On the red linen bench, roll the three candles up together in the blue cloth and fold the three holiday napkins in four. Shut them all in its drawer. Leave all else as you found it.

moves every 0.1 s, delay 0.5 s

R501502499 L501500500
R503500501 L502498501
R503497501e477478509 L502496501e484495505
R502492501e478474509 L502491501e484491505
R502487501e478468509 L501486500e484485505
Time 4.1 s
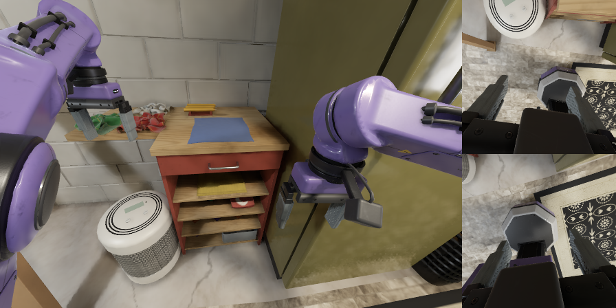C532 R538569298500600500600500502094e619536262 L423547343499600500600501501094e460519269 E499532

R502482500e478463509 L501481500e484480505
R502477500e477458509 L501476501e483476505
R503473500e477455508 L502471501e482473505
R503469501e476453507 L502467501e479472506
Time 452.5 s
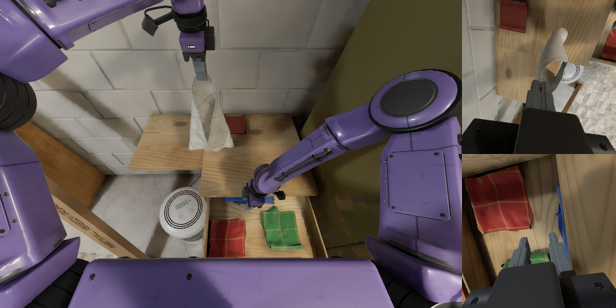C554 R515663304477597494500506600032e572539302 L477559364500598521500521402002e424523290 E500554

hold
hold
hold
R501493505501500501497
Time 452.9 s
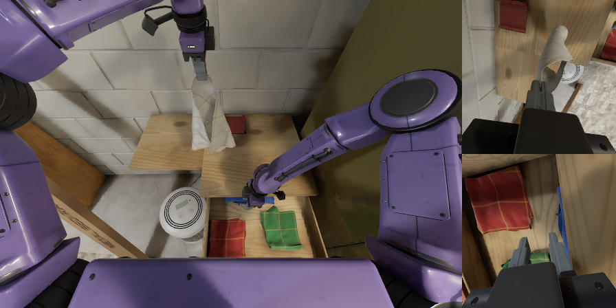C554 R515663304477597494500506600032e572539302 L477559364500598521500521402002e424523290 E500554

R501487510501500502495
R501482513502500503500
R501482513
R500487509501500502500
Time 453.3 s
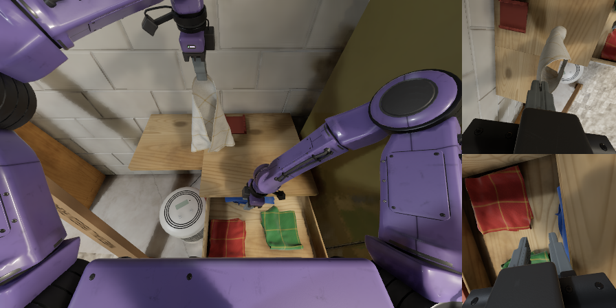C554 R515663304477597494500506600032e572539302 L477559364500598521500521402002e424523290 E500554

hold
hold
hold
hold
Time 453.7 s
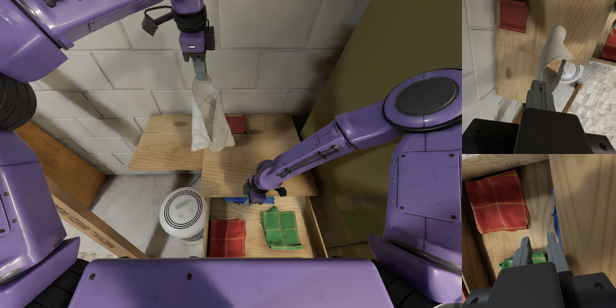C554 R515658307475597496500504600027e578537300 L477559364500598521500521402002e424523290 E500554

hold
R501500500
hold
R502501502500501499500
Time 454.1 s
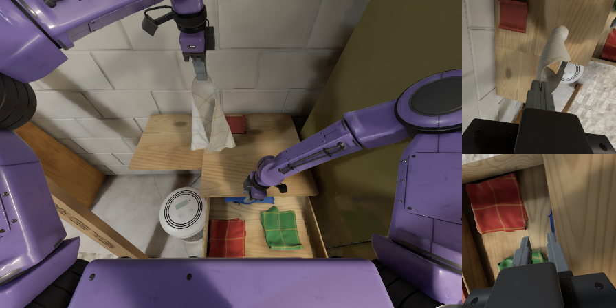C554 R515657309474596496500504600027e580537299 L477559364500598521500521402002e424523290 E500554

R505502504499501498500
R509503506498501497500e500501501
R513505508496501496500e499502501
R516506509494502495500e497502502 L500500500
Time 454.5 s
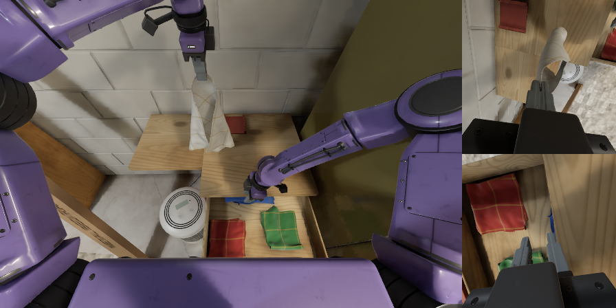C554 R515657309474596496500504600027e580538299 L477559364500598521500521402002e424523290 E500554

R518506511493503495500e498502502
R519505511491503496500e498502502
R519504512490502497500e498503502
R516502512489502500500e498503502
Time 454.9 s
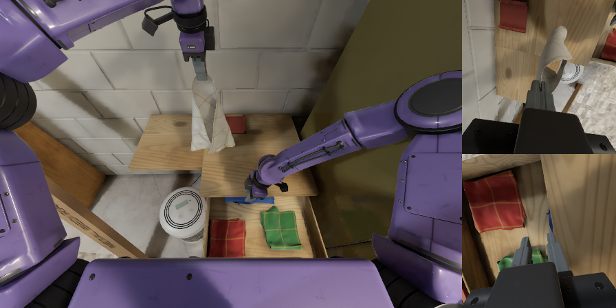C554 R517658310476597495501505600027e580538299 L477560364500598521500521402002e424523290 E500554

R513499513488502503500e497504503
R508496515488503506500e497504503
R503493518488503510500e497505503
R497489522490503514500e497505503
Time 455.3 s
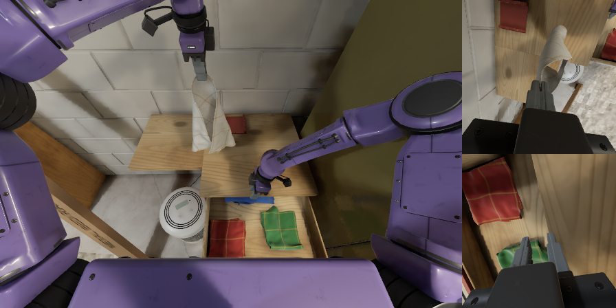C554 R523660314481597487504514599027e580539300 L477560364500598521500521402002e424523290 E500554

R492485527493503519500e497505503
R488481533497503522500e498504503
R486478538501504524500e498504503
R485475543505504525500e499505503
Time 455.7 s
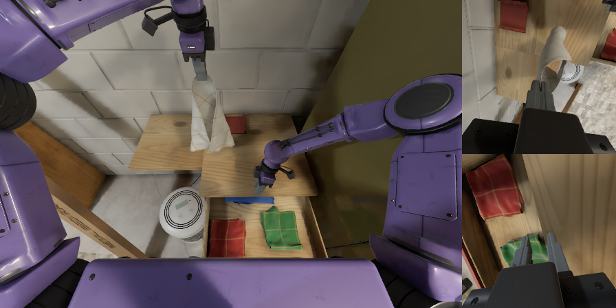C554 R527659318477594475506527596027e579540301 L477560364500598521500521402002e424523290 E500554

R486473547509504526500e499505502
R487470549512504525500e499504502
R490469549515505524500e499504502
R492469547516505521500e499503502
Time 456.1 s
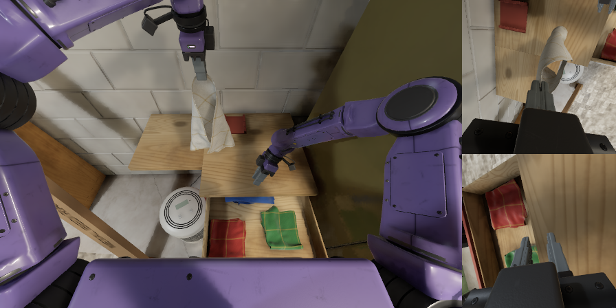C554 R524653329454583469502536593027e577542302 L477559364500598521500521402002e424523290 E500554

R495472543516504519500e500503501
R496474538515504515500e500503502
R498478531513503512500e499503502
R499483523510503509500e500502501
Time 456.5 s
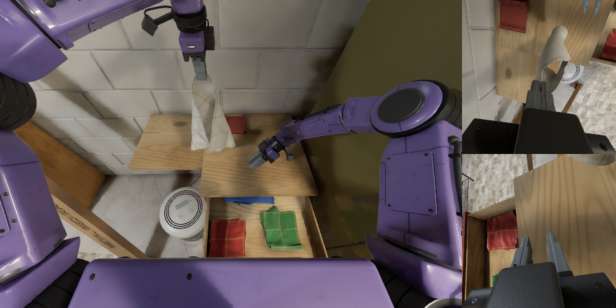C554 R520644345431570481497524597027e577543303 L477559364500598521500521402002e424523290 E500554

R500489515507502506500e500501500
hold
hold
hold
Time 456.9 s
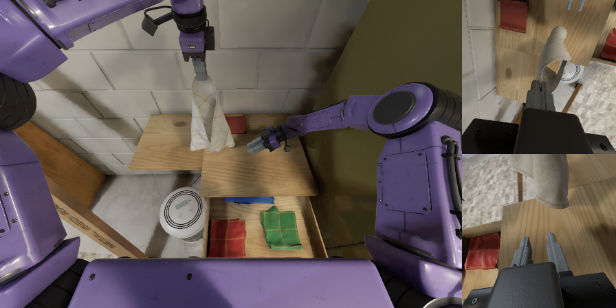C554 R518636357419558494498508600027e576544303 L477560364500598521500521402002e424523290 E500554

hold
hold
L500500500500496500500
L500500500500491499500
